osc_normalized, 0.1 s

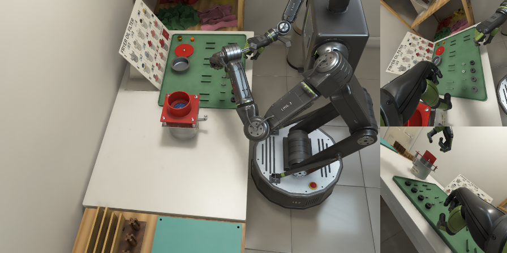R 316 -204 825, 49 29 -82, 71 41 57, 11, tips 17 29 106, 17 66 108, 7 43 74, -9 41 66, -21 39 59. L 417 25 977, -1 1 -100, -50 87 2, 29, tips 16 -14 112, 17 -72 107, 6 -44 74, -10 -40 66, -22 -39 60. Base. Camera 331 1073 2087, 15 -56 -82, -99 -12 -9

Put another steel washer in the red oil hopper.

[0.000, -0.003, -0.001, 0.000, 0.000, 0.000, 0.78, 0.000, 0.000, 0.000, 0.000, 0.000, 0.000, 0.000, 0.000, 0.000, 0.000, 0.000, 0.000, 0.000, 0.000, 0.000, 0.019, -0.131, -0.124, 0.000, 0.000, 0.000, 0.60, 0.000, -0.024, -0.005, -0.003, 0.016, -0.001, 0.000, 0.000, 0.000, 0.000, 0.000, 0.000, 0.000, 0.000, 0.000, 0.000, 0.000, 0.000]
